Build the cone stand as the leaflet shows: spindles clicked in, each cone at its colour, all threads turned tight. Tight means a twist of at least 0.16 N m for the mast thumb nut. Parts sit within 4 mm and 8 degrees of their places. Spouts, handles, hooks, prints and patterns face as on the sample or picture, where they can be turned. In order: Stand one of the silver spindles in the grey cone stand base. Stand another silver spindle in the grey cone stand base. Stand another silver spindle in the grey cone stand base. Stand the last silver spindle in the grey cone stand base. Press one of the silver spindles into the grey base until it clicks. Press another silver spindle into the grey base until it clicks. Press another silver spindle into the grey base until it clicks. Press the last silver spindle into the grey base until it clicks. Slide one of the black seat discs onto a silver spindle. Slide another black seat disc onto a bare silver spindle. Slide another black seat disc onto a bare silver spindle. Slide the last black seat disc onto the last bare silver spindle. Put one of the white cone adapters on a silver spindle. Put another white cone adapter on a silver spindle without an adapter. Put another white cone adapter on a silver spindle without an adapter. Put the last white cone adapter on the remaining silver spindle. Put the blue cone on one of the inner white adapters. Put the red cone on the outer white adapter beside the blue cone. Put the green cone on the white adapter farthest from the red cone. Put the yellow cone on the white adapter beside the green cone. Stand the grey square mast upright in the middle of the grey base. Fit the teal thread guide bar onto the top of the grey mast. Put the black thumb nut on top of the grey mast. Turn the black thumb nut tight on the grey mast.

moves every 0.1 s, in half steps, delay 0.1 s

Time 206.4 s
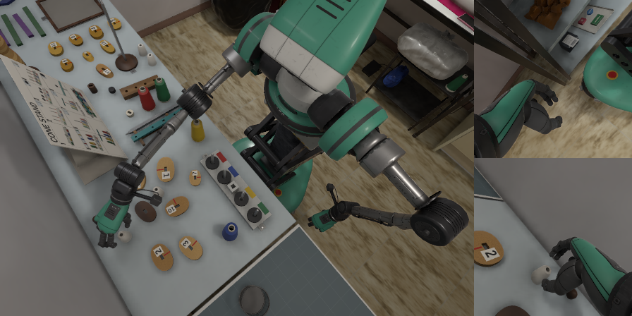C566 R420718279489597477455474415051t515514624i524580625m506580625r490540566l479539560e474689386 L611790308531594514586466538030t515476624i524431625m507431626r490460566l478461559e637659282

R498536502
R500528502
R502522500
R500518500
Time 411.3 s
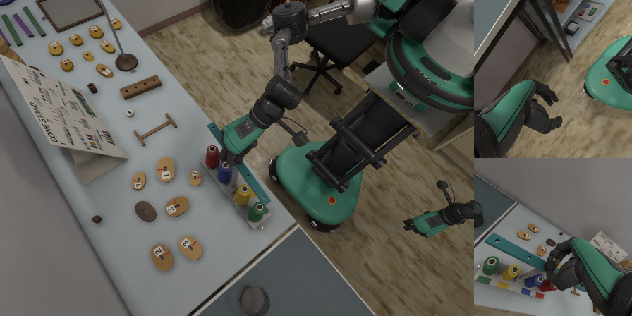C566 R509660322500600500411500454015t512533623i524565625m505561624r490540561l479540555e545632415 L689746298531594514586466538030t515476624i524431625m507431626r490460566l478461559e726616282

R500498500500540500500m500484492r500501497l500500498
R500498500500540502500t512537481l500500498
R500498500502540502500l500501498
R502498500502540500500t514537481r499501498
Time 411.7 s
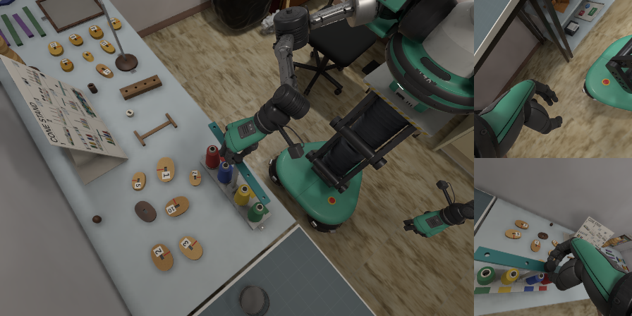C566 R509661323499600500402499480013t509533623i523564625m506560623r490541558l479540552e546632409 L689746298531594514586466538030t515476624i524431625m507431626r490460566l478461559e726616282

R500498500500540500500e506490466
R500498500500540500500
R500498500500536500500t517536481i497480491r500502499l500501499
R502498500502524500500t519535482i497481492m499485492
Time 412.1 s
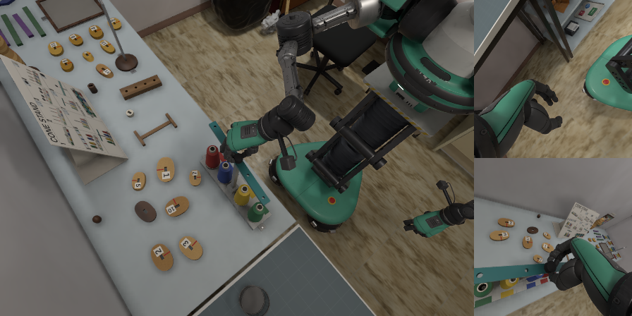C566 R509661322500600500400500507013t506533622i523562625m506561623r490542556l478541551e548631403 L689746298531594514586466538030t515476624i524431625m507431626r490460566l478461559e726616282

hold
Rt521534483i497482493m499486493
R500496502
Rt522534483
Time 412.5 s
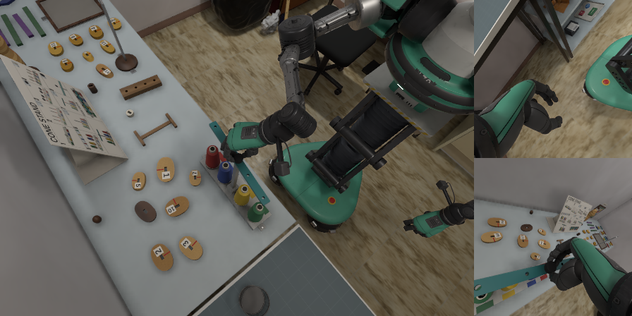C566 R509661322500600500401500514012t506534622i524562625m505560623r490543556l478542550e548631402 L689746298531594514586466538030t515476624i524431625m507431626r490460566l478461559e726616282

hold
Rt515526490i497485494m501492496
Rt505509498i499494498m500498499
Rt495497500i500498499m500509504
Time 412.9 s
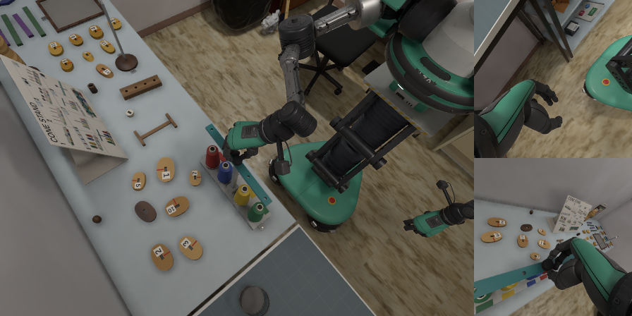C566 R510660323500600500401500514006t513537622i524566626m505550618r490543556l478542550e548631402 L689746298531594514586466538030t515476624i524431625m507431626r490460566l478461559e726616282

Rt495496500i500499500m499510504
Rt497496499m500507502
Rt499497500i500501500m500505501
Rt501493500i500504499m500506501r500499501l500499501
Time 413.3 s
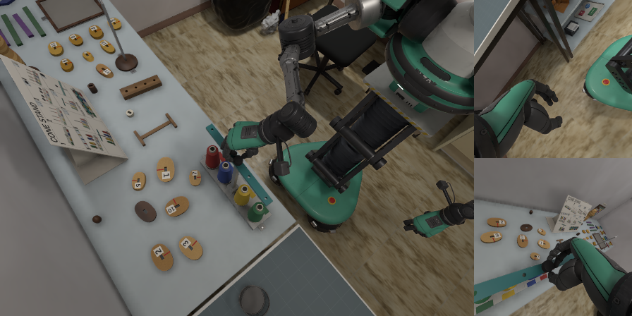C566 R509660322500600500401500514016t508532622i525565626m505561623r490543556l478542550e548630401 L689746298531594514586466538030t515476624i524431625m507431626r490460566l478461559e726616282

Rt504494502i499504500m501505502r500499502l501497503
Rt505495502i499502500m501505502r500498506l500498504
Rt505498501r500499504l501498506
Rm501502501r500498506
